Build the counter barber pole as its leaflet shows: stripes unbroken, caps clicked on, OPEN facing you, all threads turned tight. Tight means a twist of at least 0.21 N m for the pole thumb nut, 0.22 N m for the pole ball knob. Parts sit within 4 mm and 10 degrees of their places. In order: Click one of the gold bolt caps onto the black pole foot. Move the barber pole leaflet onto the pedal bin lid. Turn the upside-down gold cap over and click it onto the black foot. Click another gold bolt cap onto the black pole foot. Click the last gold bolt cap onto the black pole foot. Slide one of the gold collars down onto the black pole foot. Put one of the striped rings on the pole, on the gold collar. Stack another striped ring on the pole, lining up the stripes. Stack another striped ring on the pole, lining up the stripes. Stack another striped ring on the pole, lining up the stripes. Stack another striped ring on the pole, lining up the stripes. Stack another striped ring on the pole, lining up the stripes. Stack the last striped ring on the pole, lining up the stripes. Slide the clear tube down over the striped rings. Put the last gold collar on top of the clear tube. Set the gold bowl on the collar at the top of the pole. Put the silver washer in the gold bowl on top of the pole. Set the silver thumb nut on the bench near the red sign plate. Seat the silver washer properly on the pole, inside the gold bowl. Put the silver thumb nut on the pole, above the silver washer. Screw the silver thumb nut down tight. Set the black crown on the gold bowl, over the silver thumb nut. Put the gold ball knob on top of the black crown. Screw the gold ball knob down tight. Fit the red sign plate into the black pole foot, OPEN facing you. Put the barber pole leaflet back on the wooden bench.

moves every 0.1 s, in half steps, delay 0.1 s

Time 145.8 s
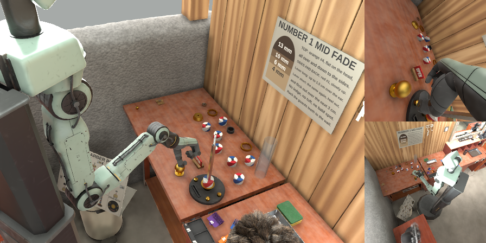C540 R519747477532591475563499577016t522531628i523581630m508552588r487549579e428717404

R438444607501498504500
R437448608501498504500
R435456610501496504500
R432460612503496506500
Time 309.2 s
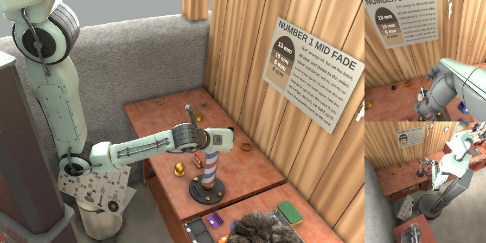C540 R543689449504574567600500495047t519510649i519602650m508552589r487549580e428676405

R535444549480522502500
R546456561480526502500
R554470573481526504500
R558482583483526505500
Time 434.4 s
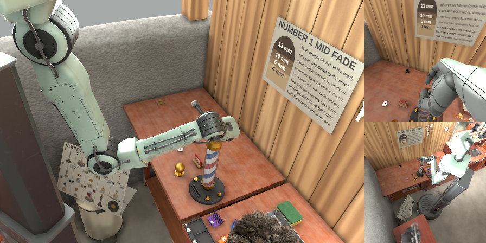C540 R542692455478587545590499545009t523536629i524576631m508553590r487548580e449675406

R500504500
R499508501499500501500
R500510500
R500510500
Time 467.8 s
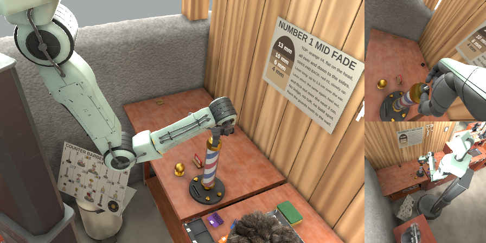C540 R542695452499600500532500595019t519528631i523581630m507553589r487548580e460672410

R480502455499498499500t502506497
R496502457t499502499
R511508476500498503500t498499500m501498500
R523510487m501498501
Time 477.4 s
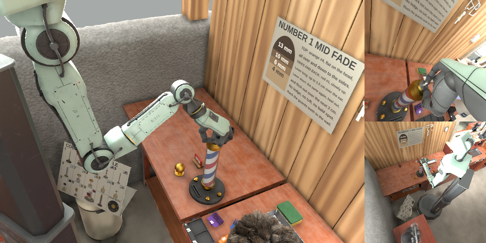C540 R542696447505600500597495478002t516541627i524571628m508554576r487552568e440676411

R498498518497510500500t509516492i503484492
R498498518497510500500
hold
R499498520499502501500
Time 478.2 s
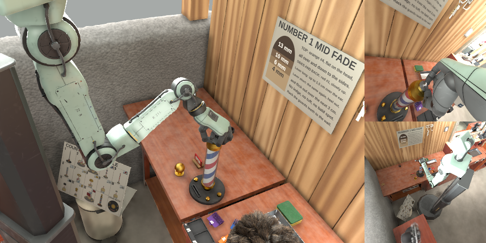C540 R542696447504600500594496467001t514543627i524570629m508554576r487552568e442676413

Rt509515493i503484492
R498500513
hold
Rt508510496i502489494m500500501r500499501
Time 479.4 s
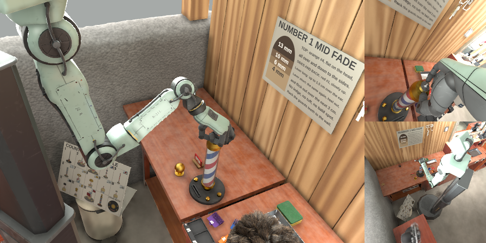C540 R542696448505600500594496467022t524526629i523583630m508552589r487548580e442676413

R500502511499484501500t501500500
R499500514497472500500t500501499
R500500508499460499500t499502499
R500500500500448500500
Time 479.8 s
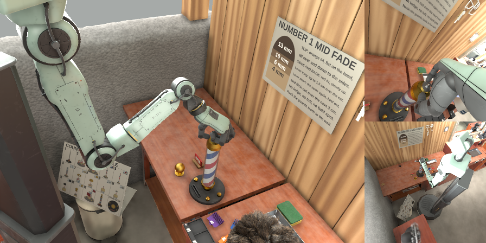C540 R542696450504600499599496484022t525527628i523583630m508552590r487548580e440676411

R500500497501440501500t498503501
R501500499503436500500t498502501
R501500501501434499500
R503500503501434499500t499500500
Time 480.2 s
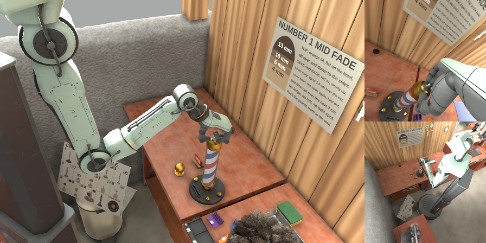C540 R542696450503600501597496523019t523529629i523583630m508552590r487548580e439676409

R503500500503434500500t499502499i500497499m500500499r500500499
R503500500501432501500t499500500i500500501
R503500500500432500500i500500501m499500500r500500501
R503500500500432500500m500500501r500500501
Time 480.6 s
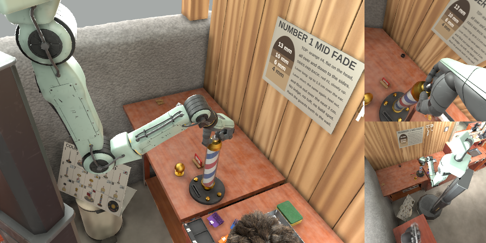C540 R542696450503600503568496573017t522530628i523582631m508552589r487548579e448675408

R501500501501434501500
R501500501500444503500i500500499
R503500500500458503500
R500500500501470501500
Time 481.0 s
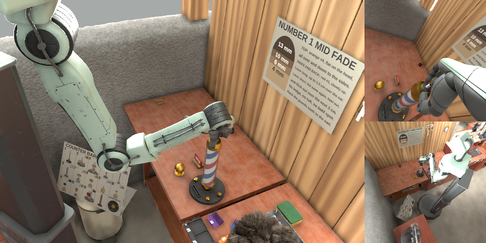C540 R543696451502600504529496596018t522530628i523582630m508552590r487548580e460672409

R500500500501482501500t500502500i500498500
R500500500499492501500t500505500i500496500
hold
R499500501500500500500t500500501i500496500
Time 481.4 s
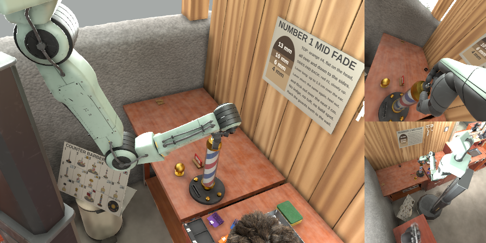C540 R543696451501600504517496598014t522532629i523579630m508552590r487548580e462671409

Rt500498500i500496501
Rt501502499i501497499m500500499r500500499
R500500500t502510496i502491496m500500497r500500497
Rt502514495i502489494m500499496r500500496
Rt501508497i501494497m500500496r500500496
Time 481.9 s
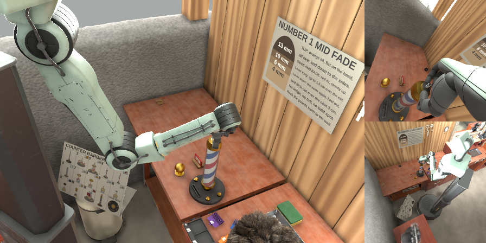C540 R543696451501600504517496598011t522534628i524576630m508552587r487548577e462671409

Rt501510497i501492497m500500496r500500496
Rt501511496i501490496m500500496r500500497
Rt502513495i502488495m500500496r500500497
Rt502515494i502486494m500500496r500501497
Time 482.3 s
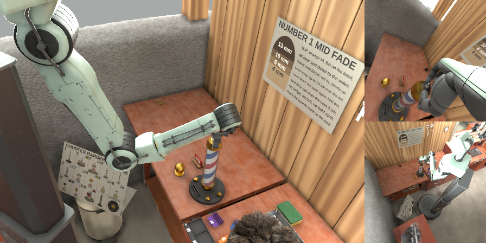C540 R542696451501600504517496598010t522535628i523577630m508552582r487548573e462671409

Rt503516493i503484492m500500496r500501497
Rt503518492i503483491m500500496r500501497
R500500500500504500500i503483492m500501497
R500500500500518500500r500501498
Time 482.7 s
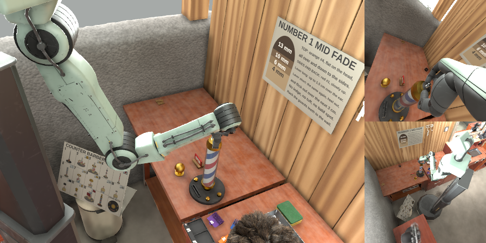C540 R542696451501600504518496598010t521535628i524576630m508553577r487550569e462671409

R500500500500532500500m500502499r500502499
R500500500500538500500
R499500501500538500500
R496500501500538500500
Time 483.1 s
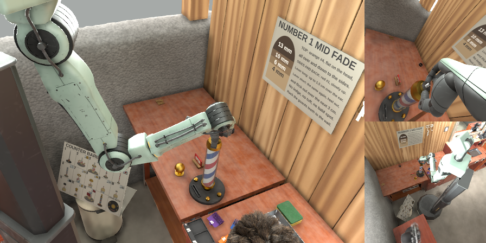C540 R543696450502600504543496590010t520535628i524575630m508554576r487552568e455674408

R496500501500538500500
R496500501500538500500
R496500501499538499500
R497500503499538499500
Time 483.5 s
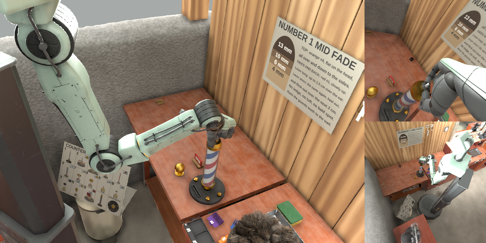C540 R543696450502600503566496575010t518536628i524575630m508554576r487552568e448675408

R497500503499534499500
R499500501500522500500t508517492r500500499
R500500500
hold
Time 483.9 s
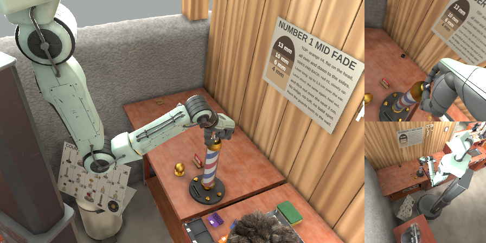C540 R542696450503600503577496563010t518536628i524575630m508554576r487552567e444676408

R500500500
Rt506512495i502489495
Rt502504499i501496499
Rt500499500i500499500
Ri499500500
Rt501499499i500500499
Rt501499499i500501499
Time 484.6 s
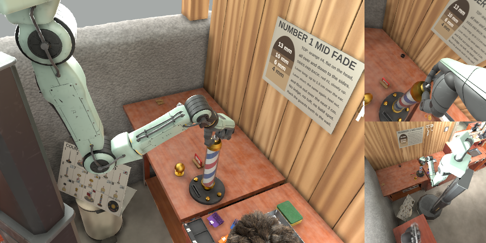C540 R542696450503600503578496563012t517534628i523577630m508554576r487552567e444676408

Rt501496501i500503500
Rt503492501i499508500m500499505r500498504
Rt504493500i499508500m500499507r500497507
Rt505495500i499504500m500500507r500497508
R499498501t503499500m500500507r500499507
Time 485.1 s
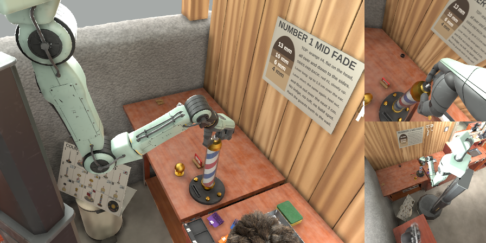C540 R542696450503600503578496563023t520526629i523585630m508553581r487549572e444676408

R494490505t501502500m500499506r500500505
R491478511m500499505
R487464518r500500502
R481454523
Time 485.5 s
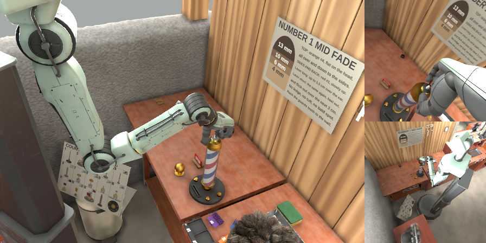C540 R541694451503600503578496563022t522527629i522585630m508553588r487548578e444676409

R479454525
R482460522
R488470517
R493480510
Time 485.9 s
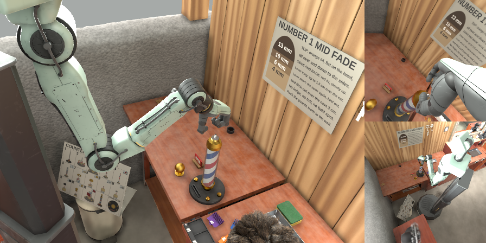C540 R537683457503600503578496562021t522528628i522585630m508553589r487548580e447675411

hold
hold
R500500500
Rt500499502i499502503
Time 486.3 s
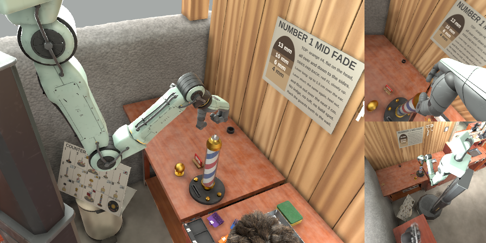C540 R536682457503600503578496563021t522528628i522585630m508553589r487548580e447675411

Rt501493511i498510513
Rt501479519i497525519
Rt499469517i498533513
Rt500468507i500526504
Rt497481500i501513499
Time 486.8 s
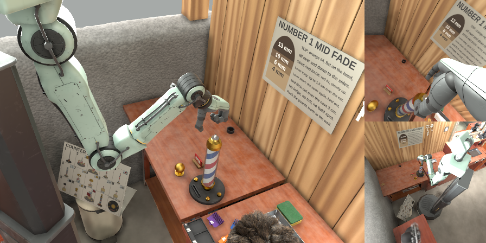C540 R536682458503600503578496563065t522501650i519618650m508553589r487548580e447675411

Rt497491498
hold
Rt499501500
R504500507500502500500t500505501i500496501
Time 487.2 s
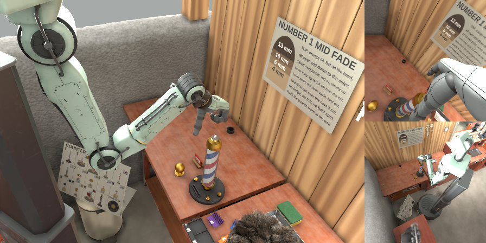C540 R536682458503600503578496563082t520487648i520625648m508553589r487548580e447675411

R509502519501504501500t500508501i500493502
R517504536504508504500t500510501i500491501
R525504553507514504500t499511500i499490500
R534506569508520506500t499511500i499490500
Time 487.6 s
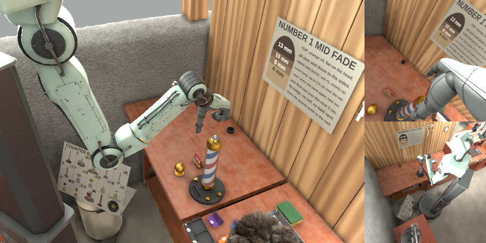C540 R539682463501600505581496559067t520498649i520616650m508553589r487548580e451674414

R540510583511522506500t500510500i500491500
R546510596514526506500t500510500i500490500
R551510605515528508500t500511500i500490500
R553512609517530506500t500509500i500489500
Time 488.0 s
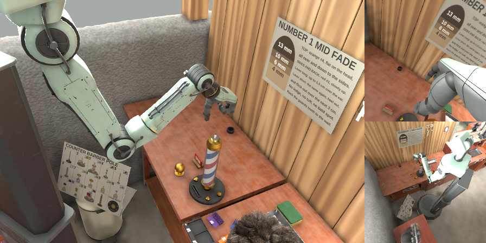C540 R548684483496599513590498543047t519511649i519603650m508553589r487548580e461670423

R551512611518530505500t500503500i500495500
R551512611518530505500t501514498i502485498m500500497r500501497
R551510611520530504500t500499500i500498500m500500501r500500501
R550510609518530502500t500501500i500498500m500500501r500500501
